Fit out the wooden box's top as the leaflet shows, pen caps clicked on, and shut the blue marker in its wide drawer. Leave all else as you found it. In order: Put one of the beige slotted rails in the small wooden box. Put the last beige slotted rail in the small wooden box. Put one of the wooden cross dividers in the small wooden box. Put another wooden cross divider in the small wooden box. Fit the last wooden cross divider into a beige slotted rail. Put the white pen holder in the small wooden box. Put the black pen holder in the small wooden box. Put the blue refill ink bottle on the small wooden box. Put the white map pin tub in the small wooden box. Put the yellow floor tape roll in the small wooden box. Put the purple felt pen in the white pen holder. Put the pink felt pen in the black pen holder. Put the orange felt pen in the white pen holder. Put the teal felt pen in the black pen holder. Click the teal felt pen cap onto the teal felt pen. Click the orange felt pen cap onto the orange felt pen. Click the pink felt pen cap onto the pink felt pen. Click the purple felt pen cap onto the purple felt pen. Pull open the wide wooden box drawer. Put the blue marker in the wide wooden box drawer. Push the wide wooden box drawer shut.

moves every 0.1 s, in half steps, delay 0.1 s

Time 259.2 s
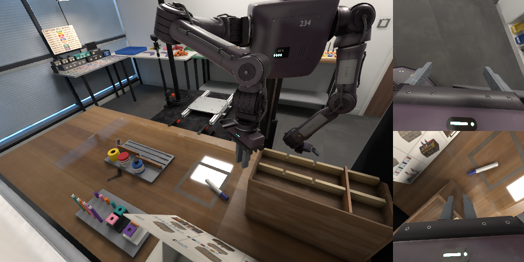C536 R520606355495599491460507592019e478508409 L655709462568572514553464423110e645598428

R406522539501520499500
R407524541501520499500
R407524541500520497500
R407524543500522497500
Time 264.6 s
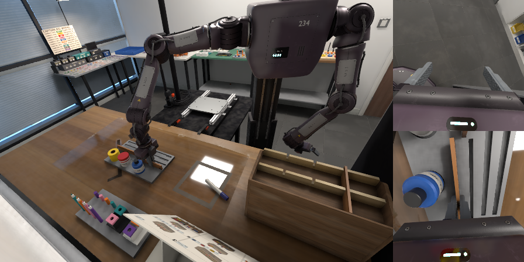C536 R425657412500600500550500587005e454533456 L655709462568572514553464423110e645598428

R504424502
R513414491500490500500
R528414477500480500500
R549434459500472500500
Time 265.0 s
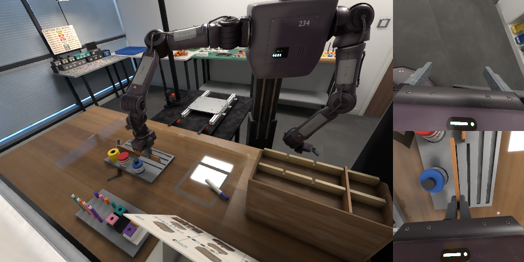C536 R426642411500600499547501588005e453529466 L655709462568572514553464423110e645598428

R569458443501468499500
R580474433501468499500
R583480436500468500500
R585482442500470500500
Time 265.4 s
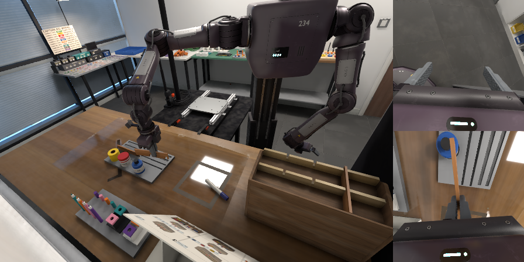C536 R439631399500600500526500597005e453529464 L655709462568572514553464423110e645598428

R588480445500470500500
R590480448500470500500
R590480451500470500500e504494445
R592478452500470500500e509492441
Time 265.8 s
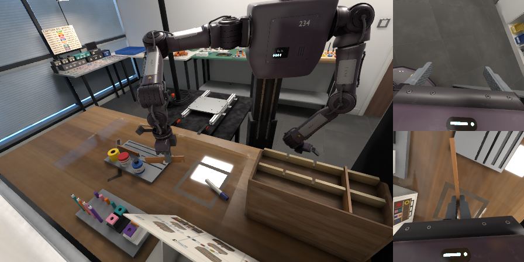C536 R458627386500600500503500600005e454529454 L655709462568572514553464423110e645598428

R592476452500470500500e513494440
R594474458500470500500e514494438
R595470462499470499500e516494440
R595468468499470499500e519494440
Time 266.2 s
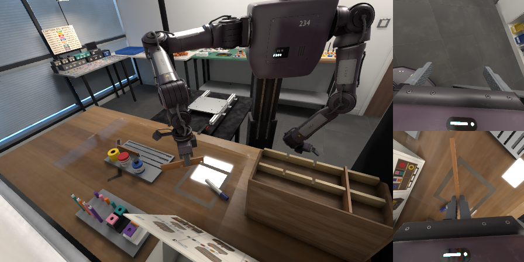C536 R478623375500600500479500598005e456527441 L655709462568572514553464423110e645598428

R595466471500470500500e527486438
R595462474500468500500e532478434
R597460477500468500500e537460434
R597458482500468500500e543446434 Le499500499
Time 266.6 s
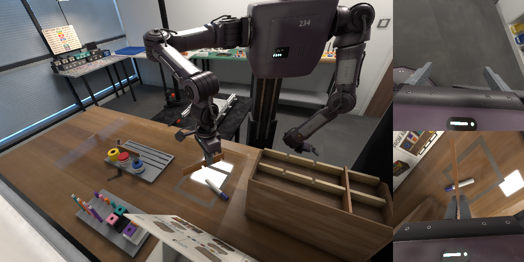C536 R499615368500600500457500590005e461524427 L655709462568572514553464423110e645598428

R596456486500468500500e548444440
R597456491500468500500e554442443
R597456494500468500500e555454448
R596458496500466500500e553470452
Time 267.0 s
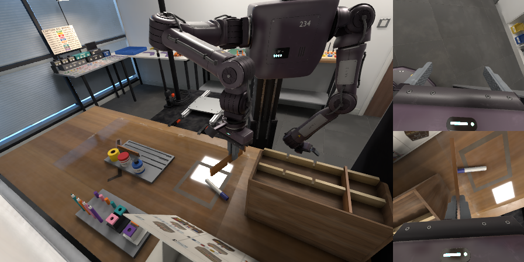C536 R520606364500600500436500577005e472512414 L655709462568572514553464423110e645599428

R596466499499466499500e562468455
R589482497500468500500e566466457
R578496494500472500500e563480459
R556508493501480499500
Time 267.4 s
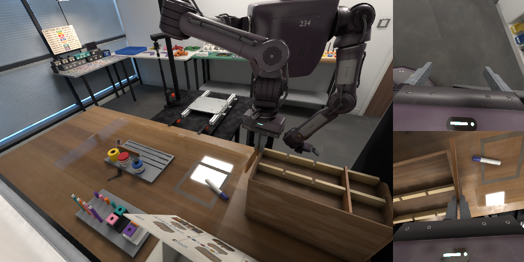C536 R541599363500600500418500558005e485504404 L655709462568572514553464423110e644598428

R530512494499488499500
R510508499
hold
R499498501
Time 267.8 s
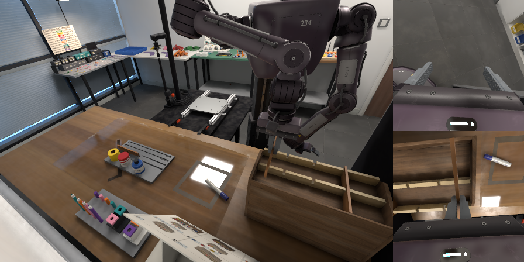C536 R549601362500600500413500549005e491504400 L655709462568572514553464423110e644598428

R501498501500500500500
R501498501
R501498501
R507500499
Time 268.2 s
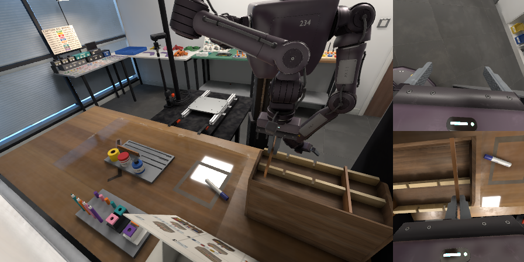C536 R549601362500600500413500549005e491504400 L655709462568572514553464423110e644598428

R514502495
R525504489
R532506485
R536508483
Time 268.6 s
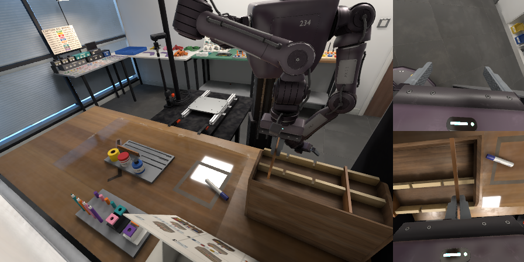C536 R552602360500600500413500549005e494505398 L655709462568572514553464423110e644598428

R533508483
R525512489
R516516494
R507514499
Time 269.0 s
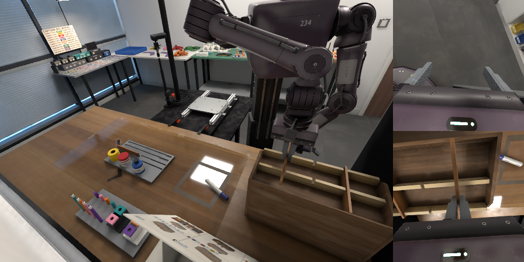C536 R559604356500600500413500549005e501507394 L655709462568572514553464423110e644598428

R501510501
hold
hold
hold
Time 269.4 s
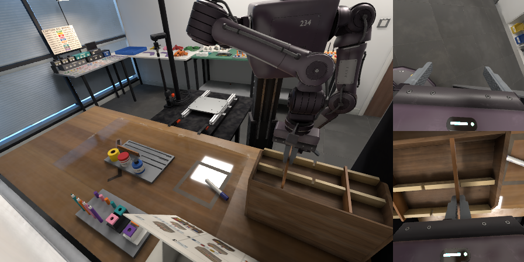C536 R560607355500600500413500549005e503508393 L655709462568572514553464423110e644598428

hold
hold
R497498503
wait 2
R500500503
